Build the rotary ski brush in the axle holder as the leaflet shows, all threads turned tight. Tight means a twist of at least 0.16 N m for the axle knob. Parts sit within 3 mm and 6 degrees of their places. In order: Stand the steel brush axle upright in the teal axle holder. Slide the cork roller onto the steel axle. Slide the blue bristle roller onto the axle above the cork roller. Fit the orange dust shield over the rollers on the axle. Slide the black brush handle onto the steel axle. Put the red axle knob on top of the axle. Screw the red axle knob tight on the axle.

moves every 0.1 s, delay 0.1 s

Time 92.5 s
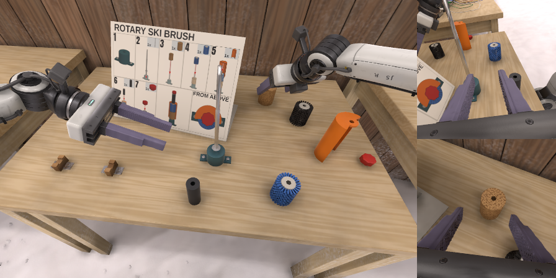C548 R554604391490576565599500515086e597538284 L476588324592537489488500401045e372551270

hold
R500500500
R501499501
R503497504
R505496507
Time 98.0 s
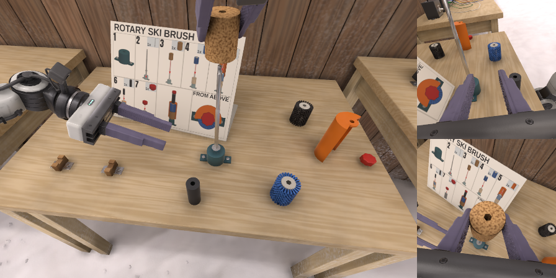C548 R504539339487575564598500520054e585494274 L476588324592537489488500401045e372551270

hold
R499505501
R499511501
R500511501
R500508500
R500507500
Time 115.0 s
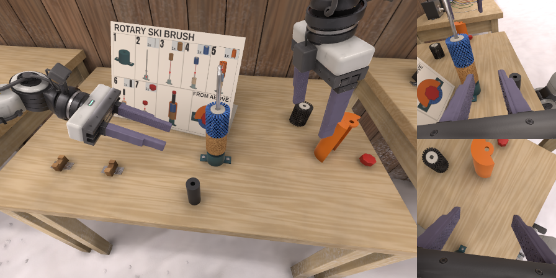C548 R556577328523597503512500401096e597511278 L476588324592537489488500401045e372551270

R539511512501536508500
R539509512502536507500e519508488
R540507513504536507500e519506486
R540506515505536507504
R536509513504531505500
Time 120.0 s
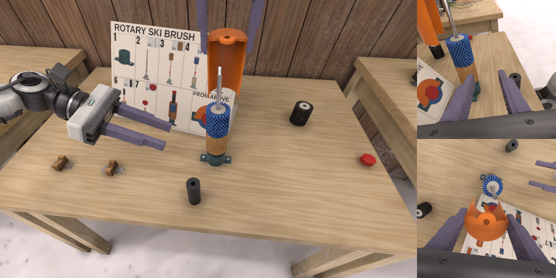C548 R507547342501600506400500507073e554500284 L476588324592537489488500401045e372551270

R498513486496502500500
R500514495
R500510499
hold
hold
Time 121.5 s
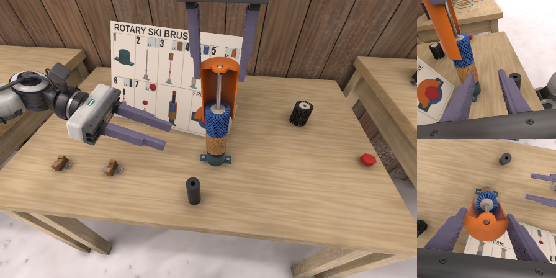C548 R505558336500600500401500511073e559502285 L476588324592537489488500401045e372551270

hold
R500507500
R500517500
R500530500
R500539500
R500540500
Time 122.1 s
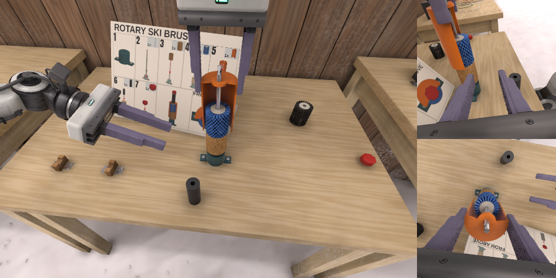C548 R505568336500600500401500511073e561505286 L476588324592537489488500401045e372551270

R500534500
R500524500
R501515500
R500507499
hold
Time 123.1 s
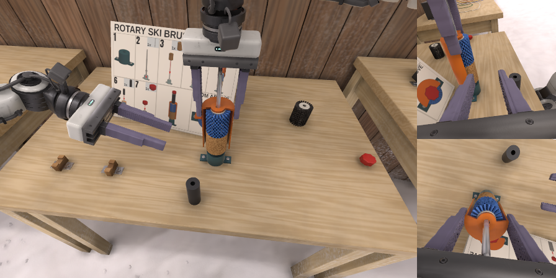C548 R505582336500600500401500511073e564511289 L476588324592537489488500401045e372551270

hold
hold
hold
hold
hold
R500493500 L501504495501500504503
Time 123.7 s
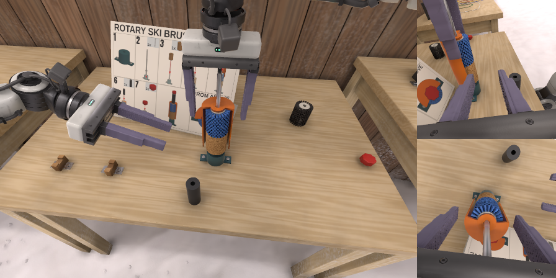C548 R505582336500600500401500511104e564511289 L476588324592537489488500401045e372551270

R501485501 L503509487501500510512
R503476503500501500500 L506515476502500518500
R507472507499502500500 L507521468502500524511
R517478514499503500500 L506520467503500525500
R527488519499504500500 L505518472503500523500
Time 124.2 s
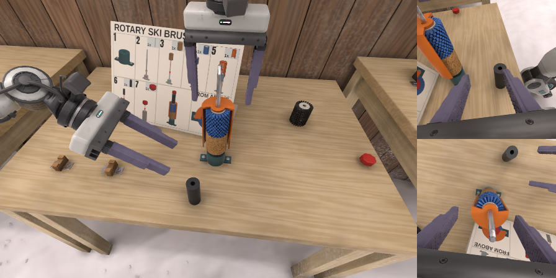C548 R507571338500600500401500513104e563508288 L479595312577563491488500401062e371547269

R541497518500504500500 L506516482501499515500
R550503512501504500500 L507513492500499506500
R551511501e542499491 L505508497500500502500
R547520491500499499500
R539530483500497499500
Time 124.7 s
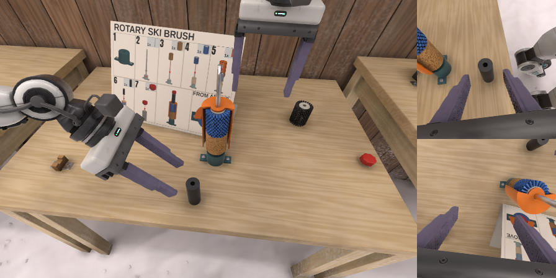C548 R531573343500600500402500519104e576508286 L482602305564577493489500401062e373544273

R532539479500497500500
R528539478500497500500
R524534480500496500500
R517524485
R511514491499498500500
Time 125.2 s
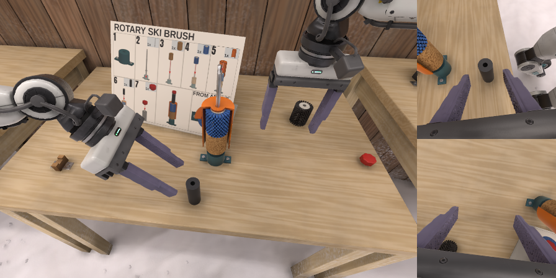C548 R548592332500600500401500512104e598514278 L482602305564577493489500401062e373544274

R505506496
hold
hold
R500500500 L504504500
L509510499
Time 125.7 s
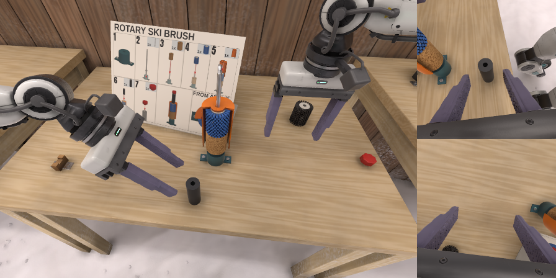C548 R549595331500600500401500511104e601516277 L482602305564577493489500401062e373544274

L514517498
L518522498
L518522499
L515518499
L510513499
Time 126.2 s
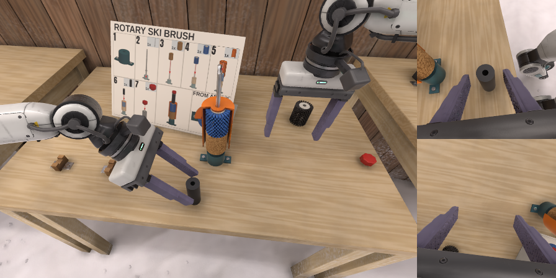C548 R549595331500600500401500511104e601516277 L491612304564577493489500401062e378548280

L506508499e506500506
L503503500
L501501500
hold
L500500500500500500460
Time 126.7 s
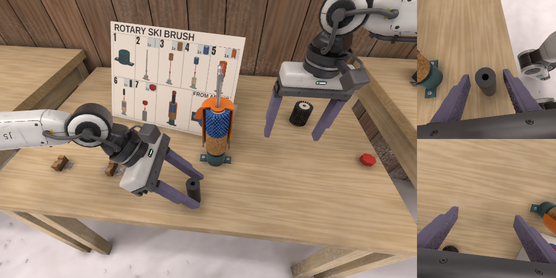C548 R549595331500600500401500511104e601516277 L493615304564577493489500401062e381549283

L500499500500500500460
L500500500500500500460
L500500500
L500500500500500500460
L500500500500500500490
L500500500500500500490
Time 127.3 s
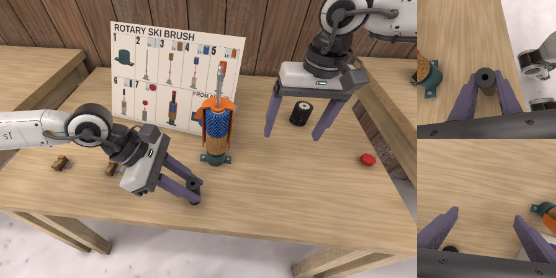C548 R549595331500600500401500511104e601516277 L493615304564577493489500401031e381549283

L500500500500500500490
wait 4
L500493500
L500484500
L501471502
L502459506
L504451510
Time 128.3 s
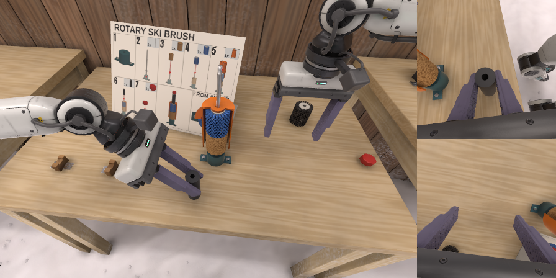C548 R549595331500600500401500511104e601516277 L493606305564577493489500401031e381547283

L506447513
L507446515500501500500
L508446517
L508447517e513477511
L507447516
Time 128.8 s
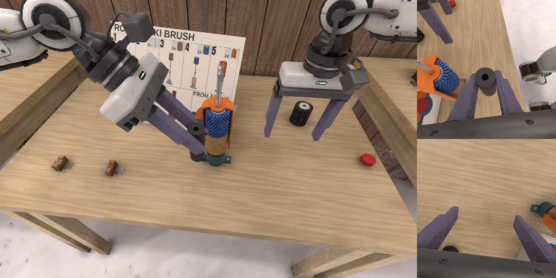C548 R549595331500600500401500511104e601516277 L497576313563577492488500401031e385537287

L507446515
L507446515
L508447518500500500500
L510449522
L513456527
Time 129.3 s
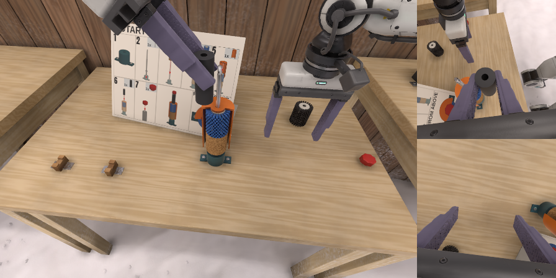C548 R549595331500600500401500511104e601516277 L501546322563577492488500401031e395523293

L514465529
L513480527
L510494521
L505505512
L501510505
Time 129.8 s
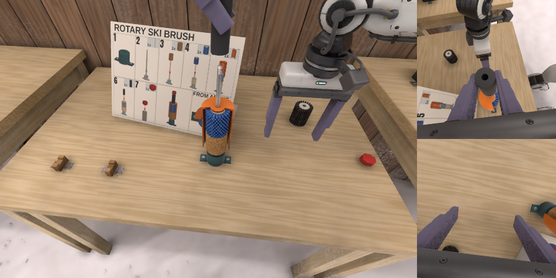C548 R549595331500600500401500511104e601516277 L507534335563577492488500401031e411515299

L500507502500499499500
L500502500
hold
hold
L500506500
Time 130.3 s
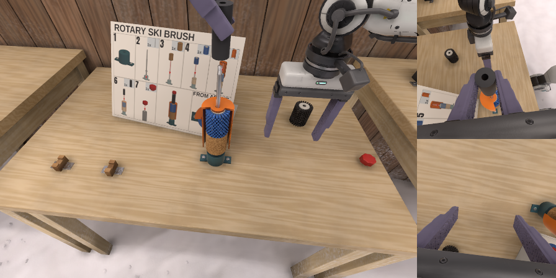C548 R549595331500600500401500511104e601516277 L507536335564576493489500401031e410517300

L500511500
L500511500
L500508500
L499507500
L499507500
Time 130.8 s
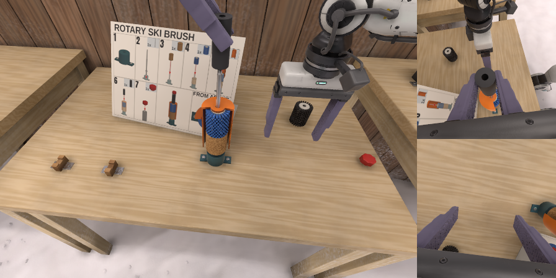C548 R549595331500600500401500511104e601516277 L507541335564576492489500401031e409519300

L500504500
hold
hold
L500507500
L500516500
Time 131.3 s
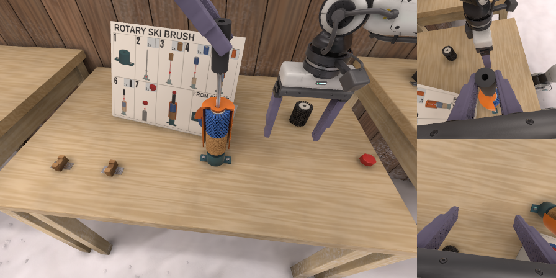C548 R549595331500600500401500511104e601516277 L507543335564576493489500401031e408520300

L500529500
L500537499
L499538499
L500533499
L500523500
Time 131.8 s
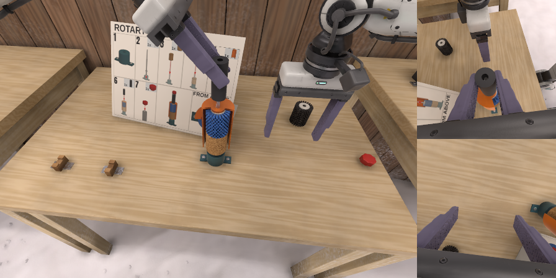C548 R549595331500600500401500511104e601516277 L507560335564576492489500401031e404528300

L500514500
L500506500
hold
hold
hold
L500501500500500500531
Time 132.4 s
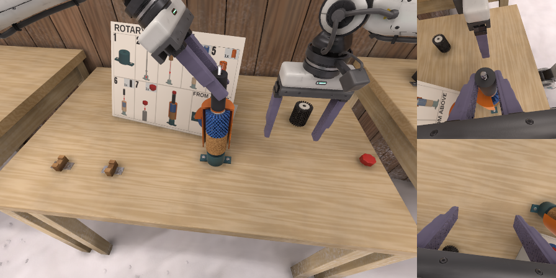C548 R549595331500600500401500511104e601516277 L507565335564576493489500401031e403531300

hold
hold
hold
L500500500
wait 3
R506502500500496500497 L495494501
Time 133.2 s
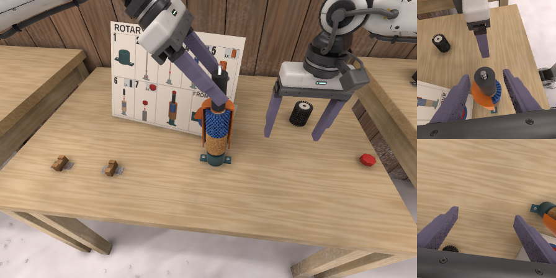C548 R549595331500600500401500511104e601516277 L507566335564576493488500401062e403531300

R514504500500491500492 L489489501
R526508500500483500500 L480490502
R537511501500475500492 L470494503
R545513502500469500500 L461502504
R549514502500466500492e523510481 L456508505500500501500
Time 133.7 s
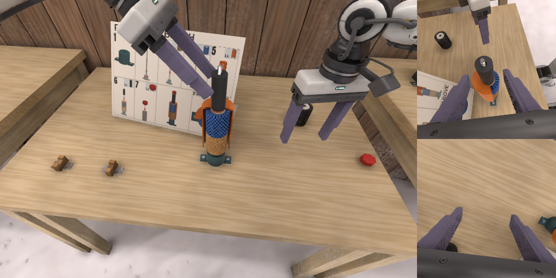C548 R560598331500600500401500485088e607520273 L499562336564576493489500401062e398530297

R550516501500464500500 L462509504
R550516501501464500493 L472507503
R550517501501465500500 L479504502
R550517502500465500493 L483502502
R551514502500464499500 L490501501
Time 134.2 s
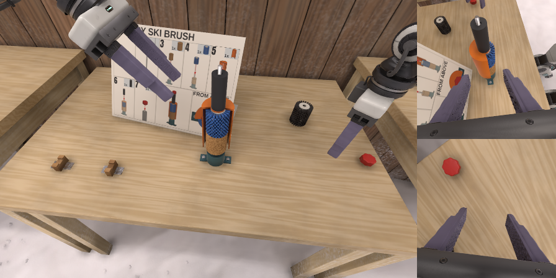C548 R588607331499600500431500427073e619527263 L480565338564577493489500401062e388534290

R549512502500465499496
R542513501500470500500
R533515501500476500500
R519515501501486499500
R507513501501494499500
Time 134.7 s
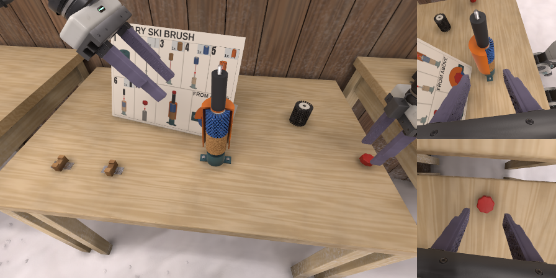C548 R612615332499600499484499401062e623533259 L478565338563577493489500401062e387534289

R502508500
hold
hold
hold
R500507500e498498504
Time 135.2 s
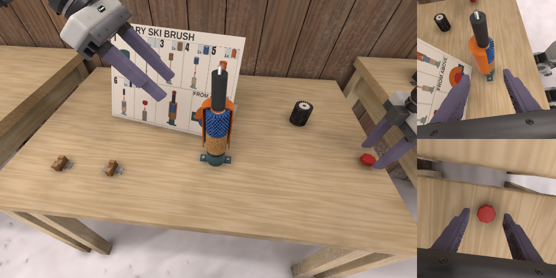C548 R615619332500600500489500401062e623535259 L478565338563577493489500401062e387534289

R500514500e498502504
R500515501 Le499498499
R500513500
R500507500
hold
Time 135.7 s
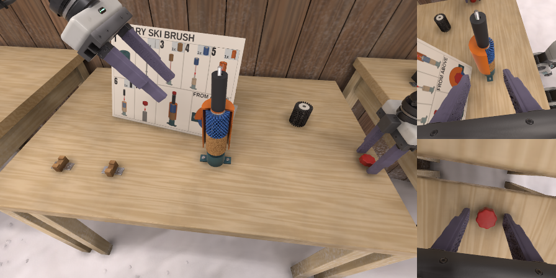C548 R615626332500600500489500401062e623537260 L478566338563577493489500401062e387534289

hold
R500500500500500500468
hold
hold
hold
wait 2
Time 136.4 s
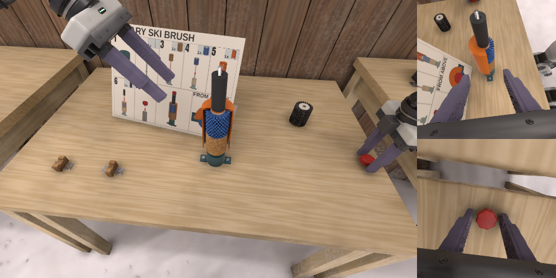C548 R615626332500600500489500401039e623537260 L478566338563577493489500401062e387534289

hold
hold
R500492500500500500495
R498484500
R489475500500497500500
R478469501500494500500
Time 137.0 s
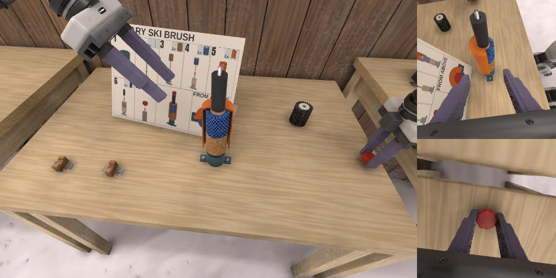C548 R614622332500600500489500401035e623536259 L478566338563577493489500401062e387534289

R465466502499490500500
R455466502499487500500
R451466501500487500500
R450467501500487500500
R451466502499486500500e482482516 L500500500
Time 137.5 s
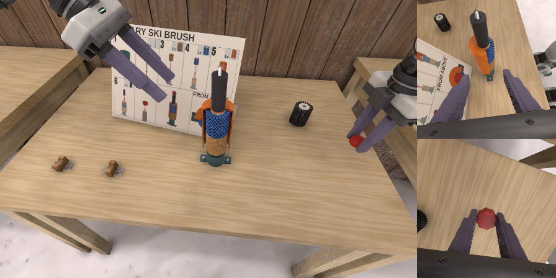C548 R594604333500600501508501400035e620528262 L478566338563577493489500401062e387534289

R452465502499486501500e480480516
R452464502500487501500
R453463502500487500500
R453464502500487500500
R453464503500487500500
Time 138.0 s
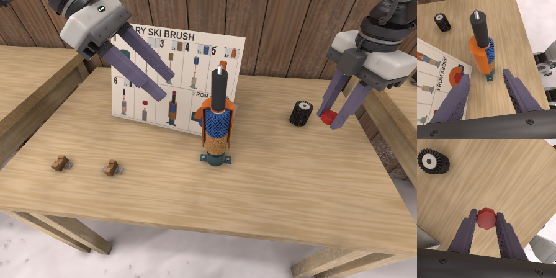C548 R567584334501600500534500406035e609517271 L478565339563577493489500401062e387534289

R453464503500487500500
R452466503500487500500
R451466503500487501500e461482513
R450466502500486501500
R451466501500486500500
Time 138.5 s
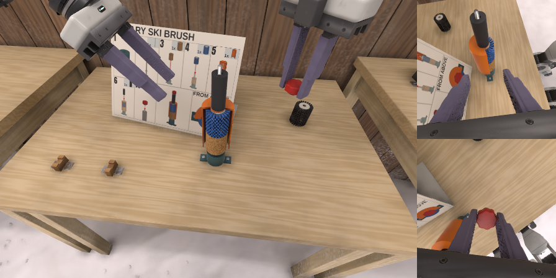C548 R540564336500600500556500417035e590508280 L478565338563577493489500401062e387534289

R451467501500487500500
R451468500500487500500
R453472499501488500500
R461481499501490501500
R471491499500492501500
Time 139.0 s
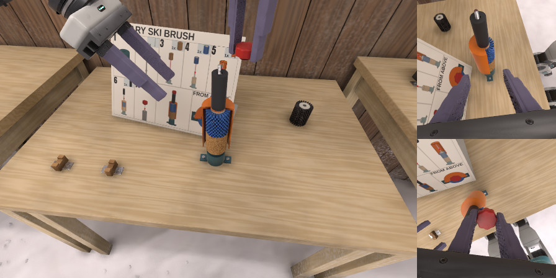C548 R513546336500600500575499434035e562501284 L478565339563577493489500401062e387533289

R484502500
R494509500500499500500
R499507500
hold
R500500500
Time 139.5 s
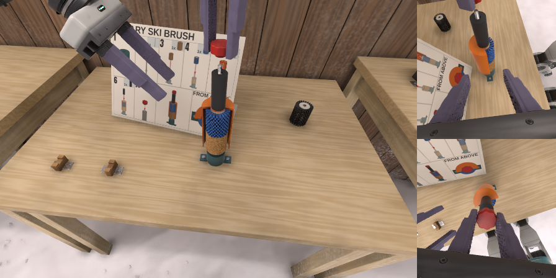C548 R505546336500600500580500440035e554502285 L478565338563577493489500401062e387533289

hold
R501501501
R500506501
R500511501
R500511500
R500508500
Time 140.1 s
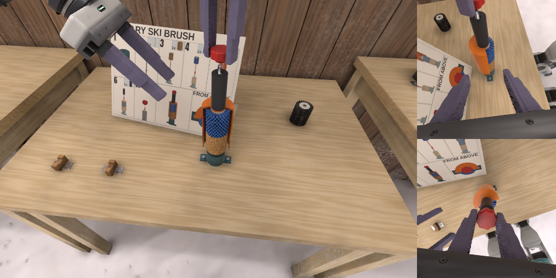C548 R505549336500600500580500440035e556503285 L478565338563577493489500401062e387534289

R500506500
R500506500
R500507500
R500506500
R500503500
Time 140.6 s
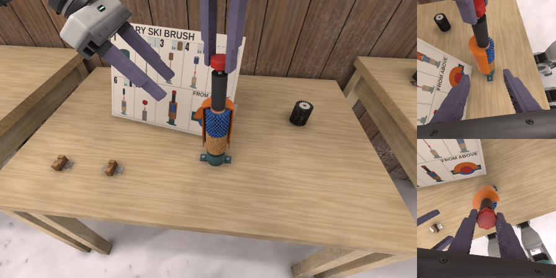C548 R505553336500600500580500440035e557504286 L478565339563577493489500401062e387534289

R500501500
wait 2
R500501499
R500501499500503500500
R499501499500522500500e500495498
R499501500500543500500
R500501500500553500500
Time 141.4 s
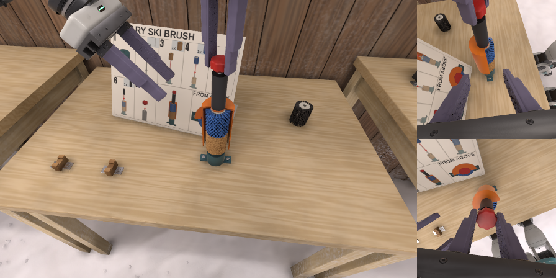C548 R505553336500600500571500429035e558504286 L478565339563577493489500401062e387534289

R500501500500554500500
R500501500500554500500
R500501500500554500500
R500501500500554500500e498492495
R500501500500554500500
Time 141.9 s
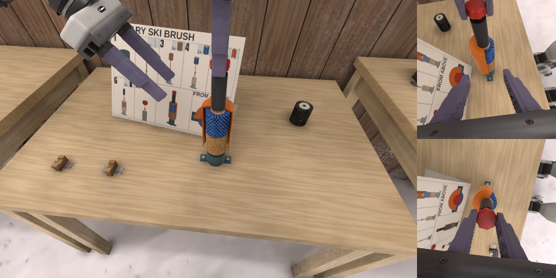C548 R505553336500600500476500403035e557501284 L478565339563577493489500401062e387534289

R500501500500554500500
R500501500500554500500
R500501500500554500500
R500501500500554500500
R500501500500554500500e496492494
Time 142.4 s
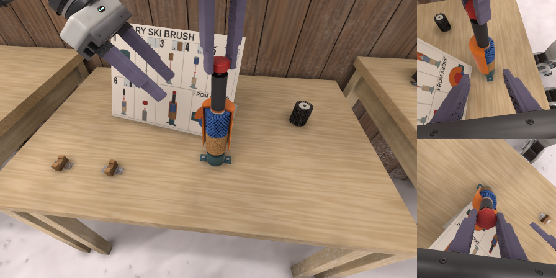C548 R505553336500600500404500471035e556497282 L478565339563577493489500401062e387534289

R500501500500554500500
R500501500500554500500
R500501500500554500500
R500501500500554500500
R500501500500554500500
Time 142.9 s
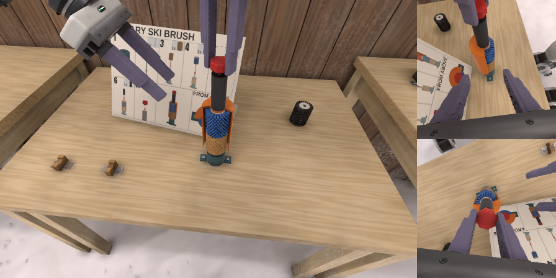C548 R505553336500600500426500567035e554494279 L478565339563577493489500401062e387534289

R500501500500554500500e492492493
R500501500500554500500
R500501501500554500500e497498498
R500501501500550500515
R500501500500531500500
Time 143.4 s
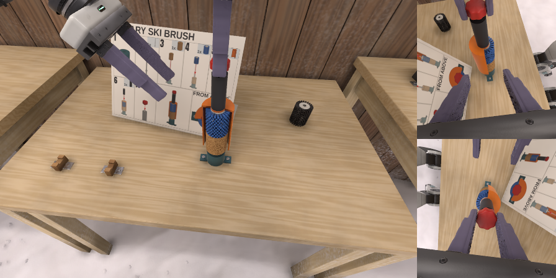C548 R505553336500600500520500598035e551490276 L478565339563577493489500401062e387534289

R500501500
hold
hold
R500500500500500500500
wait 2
R500500500500477500500
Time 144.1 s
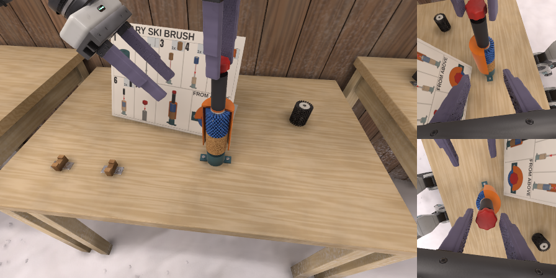C548 R505554336500600500546500589050e550490276 L478565339563577493489500401062e387534289

R500500500500455500500
R500500500500449500500
R500500501500448500500
R500500500500447500500
R500500500500448500500
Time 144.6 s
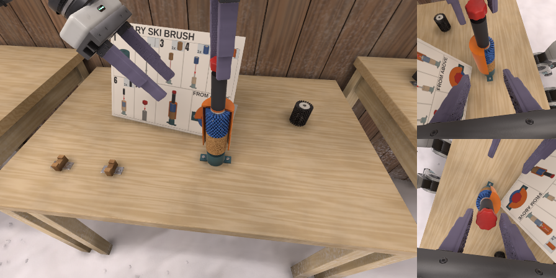C548 R505554336500600500475500597050e553493279 L478565339563577493489500401062e387534289

R500500500500448500500
R500500500500448500500
R500500500500448500500e504504503
R500500500500448500500
R500500500500448500500
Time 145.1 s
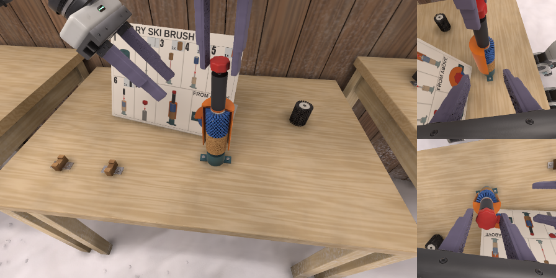C548 R505554336500600500405500531050e555496281 L478565339563577493489500401062e387534289

R500500500500448500500
R500500500500447500500
R500500500500447500500
R500500500500448500500
R500500500500448500500e501504502
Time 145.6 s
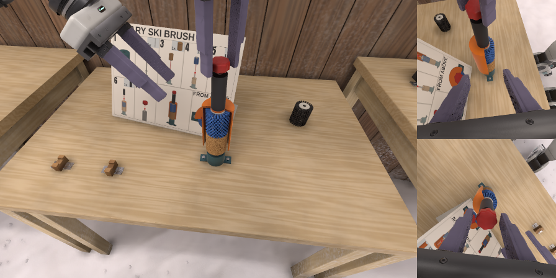C548 R505554336500600500423500436050e557500284 L478565339563577493489500401062e387534289

R500500500500448500500
R500500500500448500500
R500501500499448500500
R500500500499448500500
R499500500500448500500
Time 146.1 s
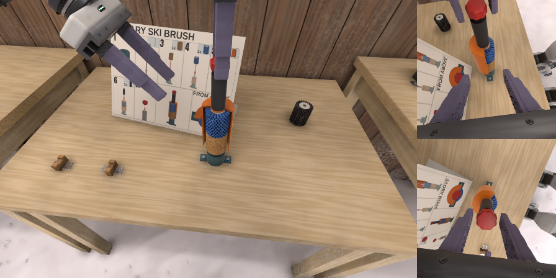C548 R505554336500600500513500401050e558503285 L478565339563577493489500401062e387534289

R500500500500447500500
R500500500500447500500e501502501
R500500500500448500500
R500500500500448500500
R500501500500451500500
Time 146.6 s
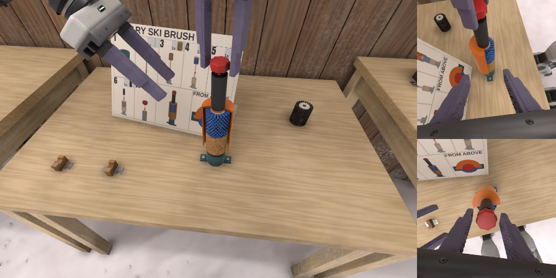C548 R505554336500600500591500458050e559506287 L478565339563577493489500401062e387534289

R500500500500470500500
hold
R500500500
R500500500500500500481
hold
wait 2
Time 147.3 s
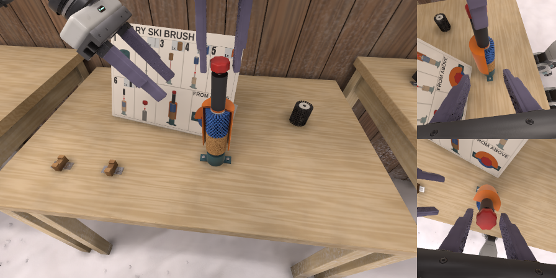C548 R505554335500600500600500503050e559507287 L478565339563577493489500401062e387534289

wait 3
R500500500500500500495
hold
hold
R500500500500522500500
R500501500500545499500
